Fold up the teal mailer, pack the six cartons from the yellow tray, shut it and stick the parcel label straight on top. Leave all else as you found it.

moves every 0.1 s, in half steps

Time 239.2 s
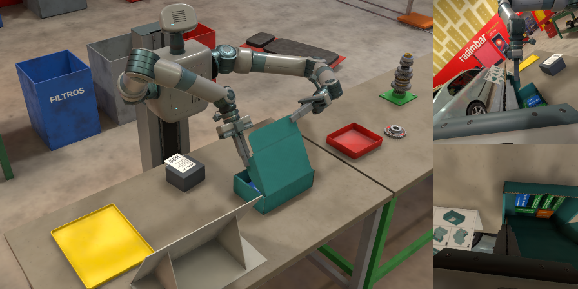C535 R525776612535582454582497557002e434675617 L565748646428512431445550567003e609756776

L497500500500500500500
hold
hold
L497500500500500500528
hold
hold
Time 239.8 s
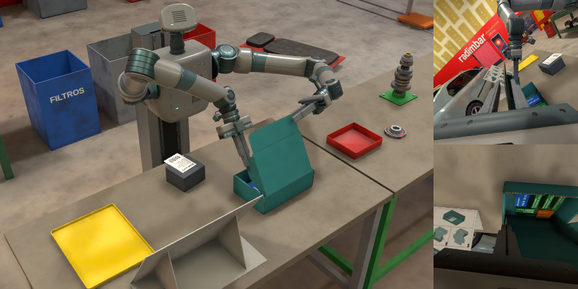C535 R525776612535582455582497557002e434675617 L565748646428512432445550567030e609756776

hold
L502496507
L521492525e497516513
L543490542502502507500e494534521
L558492549507510529500e487570503
L556498545520516552500e483588483
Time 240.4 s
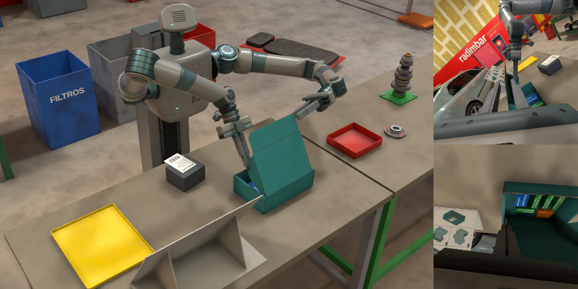C535 R525776613535582455582497557002e434675617 L571747652427510433444547568030e608760779

L536502529546514571500
L517500514572508576500
L501498506594504581500
L496496502605502583500e509462502
L496498502611502585500
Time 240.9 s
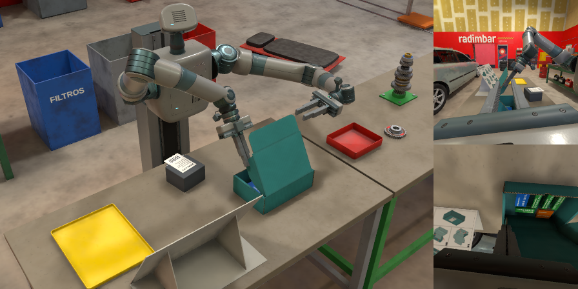C535 R525776613535582455582497557002e434675617 L575747655421499438440476577030e607765778

L497498500613502586500
L498498499614502587500e503488497
L497498500614502587500e501500493
L497498500614502587500e500504490
L497498500614502587500e500504490
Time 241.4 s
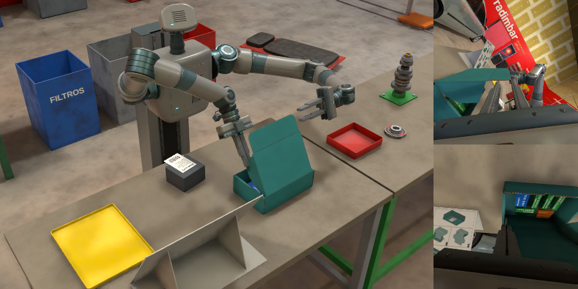C535 R525776613535582455582497557002e434675617 L576747655421499439484404523030e608761778

L497498500614502587500e500504490
L497496500614502587500e499506494
L497498500608502582500e499504494
L494498498599502578506e499506494
L473498483577502560500e498516480
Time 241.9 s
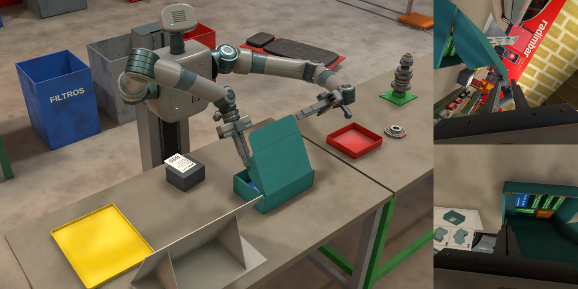C535 R525776613535582455582497557002e434675617 L576747655421499439542425448036e608761778

L449498464554502541500e495530465
L436496456531500522500e494536454
L438496455e492538452
L457496470
L477496484500500500464
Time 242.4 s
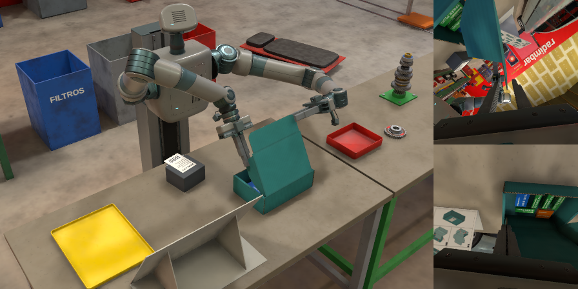C535 R525776613535582455582497557002e434675617 L565747648421499439553450432036e607767771

hold
hold
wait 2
L496500502
hold
hold
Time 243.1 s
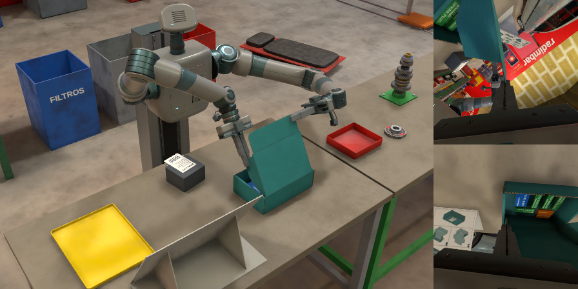C535 R525776613535582454582497557002e434675617 L565747647421498439553450432002e607768770

R497498500500500500526
hold
hold
R497498500
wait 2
R493494505502498501500
R486484514507494508500
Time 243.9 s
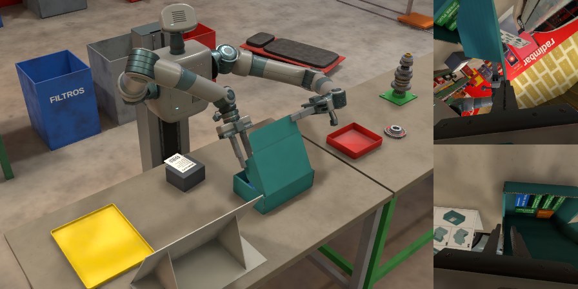C535 R525776613534582455582497557028e434675617 L565747647421498439553450432002e607768770

R477474522513492513500
R471468526517494517500
R454472512520498516500 L491506508488500490500e493526499
R428480481518498512500 L480520522458500469500e480568502
R419488457511484514500e404538450 L470538537429500445500e469594513
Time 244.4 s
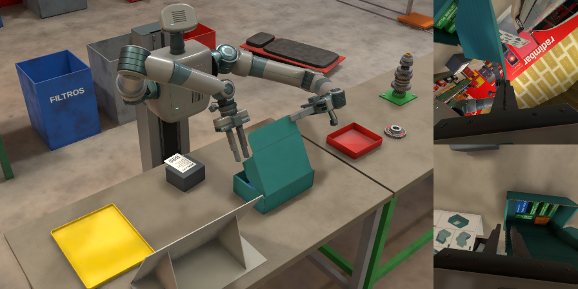C535 R518771615527590465580499559028e426673617 L564748648421499439550442436002e606771771

R433498459502452523500e414580428 L465558544410500430500e464600522
R461506471495420532540e445598425 L464570545402500424500e462594528
R481510482492398535540e467602432 L467582540399502421500e457592527
R490512484491388534540e480594445 L471588536398502420500e453594523
R496510492492382529540e489590453 L480592525396502419500e449594513
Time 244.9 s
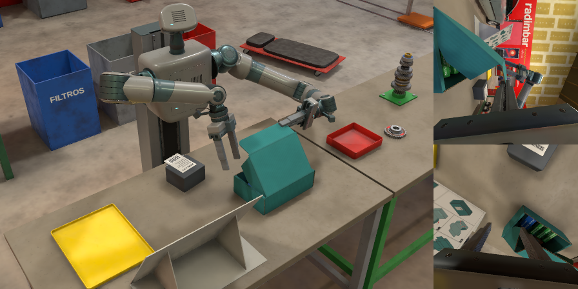C535 R509772609524594477538513592084e413690603 L557762657421500439506400492002e598791777

R507510498491380527535e502598456 L485592516395500417500e445594502
R513510506492376522500e514598460 L495586503396500419500e443588487
R520510511493372518500e523604462 L502580494398500420500e443582475
R496496502501528496500e498480509 L500500503497500497500
hold
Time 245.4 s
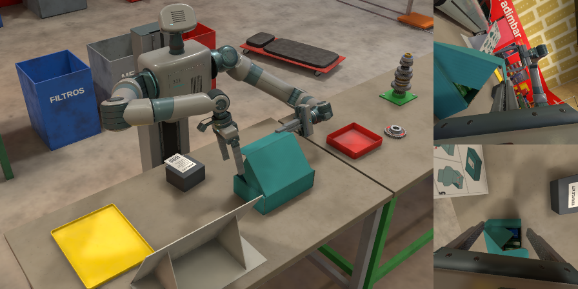C535 R511774609522597492458517589119e414709595 L555771658421501439480405525002e593799778

L502500504
hold
hold
R503500500499496502500 L503502500500500500500
R503500503
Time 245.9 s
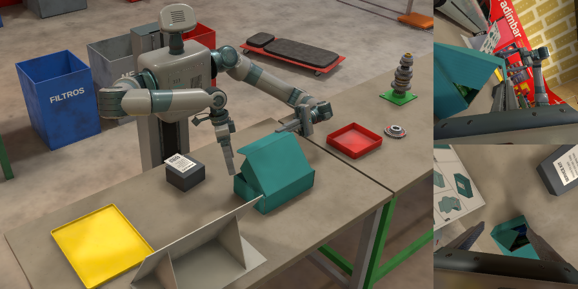C535 R509773608523596484497517598119e412699599 L555771659421501439479406525002e593799778

hold
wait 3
L500500503
hold
R502500501e501500496 L500502503e496496499
Re502496494 Le493492499
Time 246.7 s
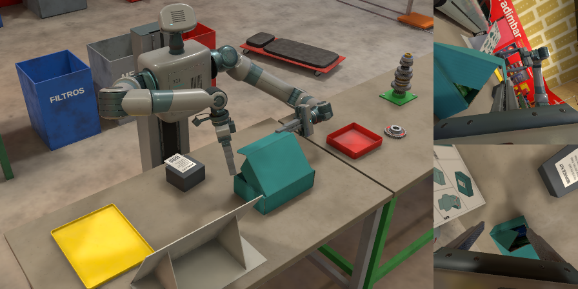C535 R509773608522596484494517598119e413699599 L556771658421501439479405525002e593799778

R500500503e503490493 Le490486500
Re505484491 Le489482501
Re506482492 Le487478503
Re508480491 Le485474503
Re509478489 Le485472503
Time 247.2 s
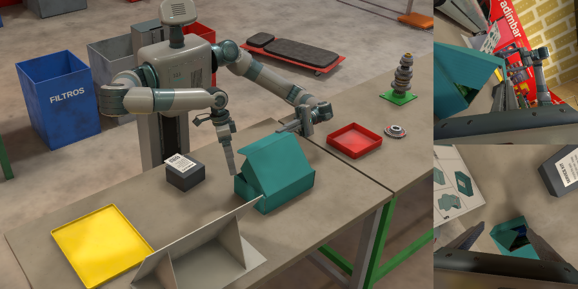C535 R510773608522596484494518598119e413696597 L556771659421501439480405525002e591795779

Re509476489 Le483470502
Re509476489 Le483470502
Re510478490 Le483470502
Re510478490 Le484470500
Re509478492 Le483470499
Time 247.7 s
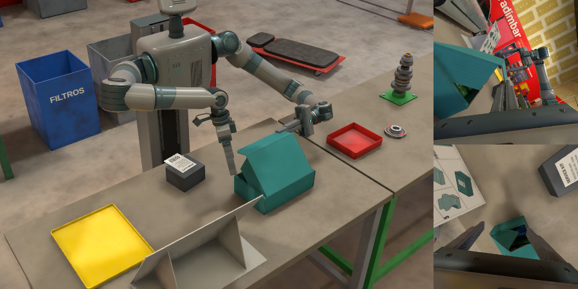C535 R510773608522596484494518598119e415690595 L556771659421501439480405525002e587788780

Re509478492 Le483470499
R499498502e509478492 Le484468497
Re509482492 Le485470496
Re508484493 Le487474497
Re507488495 Le490480497
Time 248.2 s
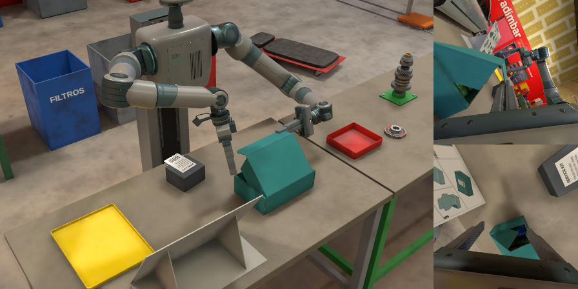C535 R510773608522596484494518598119e417686594 L556771659421501439479405525002e584782781

Re505490497 L499496502e493484497
R497496500 Le494488495
hold
hold
hold
hold
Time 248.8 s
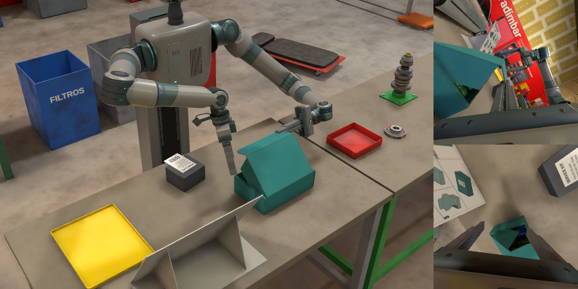C535 R510773608522596484494518598119e417684593 L556771659421501439480405525002e583780781

R496498505 L497496503 B501500500
R494498508 L494496508 B503500500
R490498512 L490498512 B506500500
R486498517 L486498517 B509500500
R482498522 L482498522 B512500500
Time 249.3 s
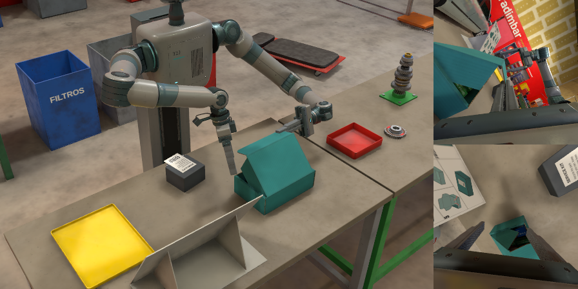C535 R510773608522596484494518598119e418684592 L556771659421501439479405525002e584780781

R480498525 L480498525 B514500500
R477498528 L477498528 B515500500
R476500530 L476498530 B515500500
R475500531 L476500530 B515500500
R476498530 L476500530 B514500500
